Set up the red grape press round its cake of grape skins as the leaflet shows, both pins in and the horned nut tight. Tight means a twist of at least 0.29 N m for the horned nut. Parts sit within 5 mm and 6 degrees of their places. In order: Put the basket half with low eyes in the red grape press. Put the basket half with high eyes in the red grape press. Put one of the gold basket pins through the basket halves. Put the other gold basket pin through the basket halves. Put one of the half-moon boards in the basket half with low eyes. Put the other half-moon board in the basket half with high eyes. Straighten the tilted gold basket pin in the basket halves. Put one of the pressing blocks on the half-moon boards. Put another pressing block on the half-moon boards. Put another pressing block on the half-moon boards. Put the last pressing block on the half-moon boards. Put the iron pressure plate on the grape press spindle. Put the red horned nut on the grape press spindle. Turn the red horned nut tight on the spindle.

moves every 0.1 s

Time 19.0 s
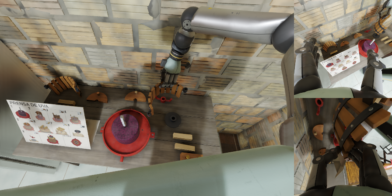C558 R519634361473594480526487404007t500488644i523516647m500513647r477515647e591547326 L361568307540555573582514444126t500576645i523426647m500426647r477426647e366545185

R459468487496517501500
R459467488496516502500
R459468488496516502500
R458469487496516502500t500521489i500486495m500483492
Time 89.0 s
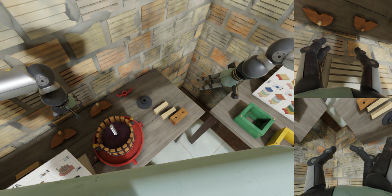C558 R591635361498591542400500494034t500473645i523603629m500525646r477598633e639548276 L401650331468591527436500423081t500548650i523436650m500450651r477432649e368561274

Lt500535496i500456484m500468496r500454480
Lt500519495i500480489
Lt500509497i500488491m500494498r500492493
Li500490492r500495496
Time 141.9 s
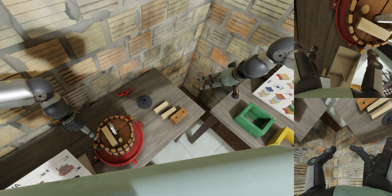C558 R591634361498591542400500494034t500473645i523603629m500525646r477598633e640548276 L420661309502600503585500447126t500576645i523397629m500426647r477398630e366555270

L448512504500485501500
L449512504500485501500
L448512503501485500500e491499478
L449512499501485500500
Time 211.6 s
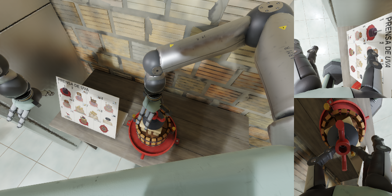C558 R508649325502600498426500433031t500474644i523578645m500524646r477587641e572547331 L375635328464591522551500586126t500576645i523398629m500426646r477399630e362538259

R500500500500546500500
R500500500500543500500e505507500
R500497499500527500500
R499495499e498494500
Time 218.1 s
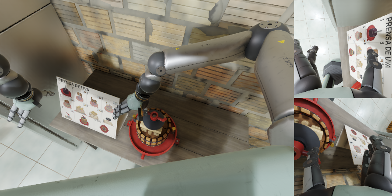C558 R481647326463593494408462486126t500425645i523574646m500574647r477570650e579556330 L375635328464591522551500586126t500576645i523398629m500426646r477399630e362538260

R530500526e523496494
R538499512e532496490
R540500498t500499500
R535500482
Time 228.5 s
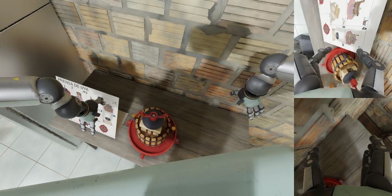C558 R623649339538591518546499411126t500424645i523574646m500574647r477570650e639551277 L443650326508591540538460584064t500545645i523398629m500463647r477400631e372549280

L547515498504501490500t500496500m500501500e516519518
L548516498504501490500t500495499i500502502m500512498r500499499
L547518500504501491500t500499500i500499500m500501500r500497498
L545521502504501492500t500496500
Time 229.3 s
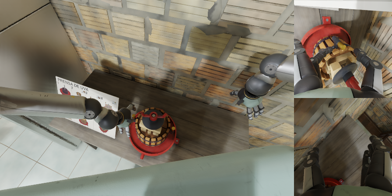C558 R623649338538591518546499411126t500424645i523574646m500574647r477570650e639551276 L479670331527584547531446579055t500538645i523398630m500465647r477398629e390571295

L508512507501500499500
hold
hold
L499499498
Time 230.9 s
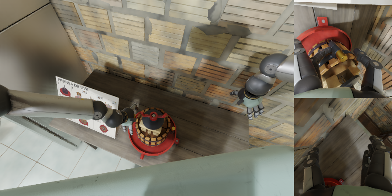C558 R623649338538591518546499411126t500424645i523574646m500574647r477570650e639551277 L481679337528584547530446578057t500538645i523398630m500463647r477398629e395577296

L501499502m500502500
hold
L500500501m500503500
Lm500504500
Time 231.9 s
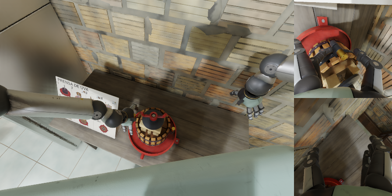C558 R623649338538591518546499411126t500424645i523574646m500574647r477570650e639551276 L481678336527584547530446578054t500538645i523398630m500466647r477398629e394577296

L491478487m500499500
L482470486499500501500m500498500
L472466484498499503500
L464466485498499504500e477469487
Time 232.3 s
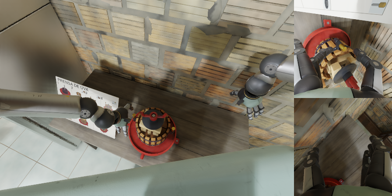C558 R622649338538591518546499411126t500424645i523574646m500574647r477570650e639551276 L474666330526585547531447579054t500538645i523398630m500465647r477397629e385569292

L459471488497499506500
L455477493496499507500
L452482498496499509500
L449484500496499510500
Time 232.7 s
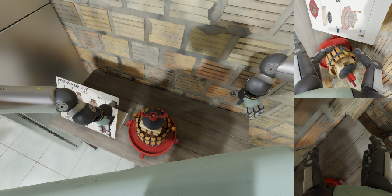C558 R623649339538591518546499411126t500424645i523574646m500574647r477570650e639551277 L455655327516589543535454582055t500538645i523398630m500465647r477397629e375557284

L449484500496499510500e484477483
L450484499496499510500e487478483
L450483500496500510500e487481482
L451484500496500510500e489484483
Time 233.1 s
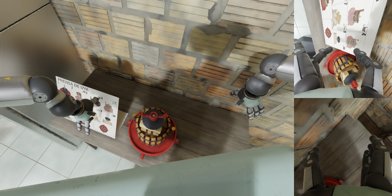C558 R623649338538591518546499411126t500424645i523574646m500574647r477570650e639551277 L433648327503593538540464584055t500538645i523398630m500465647r477397629e368547275

L452485500497500510500e491484484
L458487499497500509500e492490485
L467489499498500507500e495494490
L482494499499500504500
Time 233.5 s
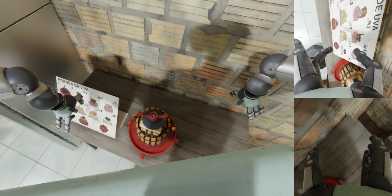C558 R623649339538591518546499411126t500424645i523574646m500574647r477570650e639551277 L415642327491594534544473586055t500538645i523398630m500465647r477397629e364543267

hold
L499500499
hold
hold
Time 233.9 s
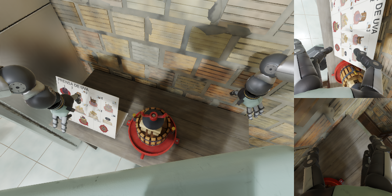C558 R623649339538591518546499411126t500424645i523574646m500574647r477570650e639551277 L413642327490594534544474586055t500538645i523398630m500465647r477397629e364542267

hold
hold
hold
hold
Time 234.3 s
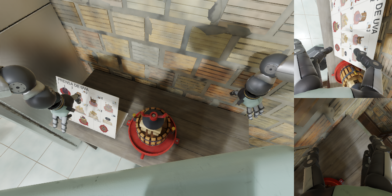C558 R623649339538591518546499411126t500424645i523574646m500574647r477570650e639551277 L413642327490594534544474586055t500538645i523398630m500465647r477397629e364542267

hold
hold
hold
hold
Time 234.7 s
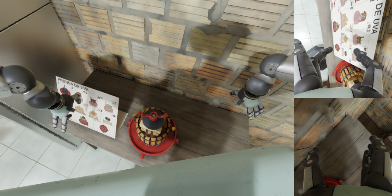C558 R623649339538591518546499411126t500424645i523574646m500574647r477570650e639551277 L413642327490594534544474586055t500538645i523398630m500465647r477397629e364542267

done
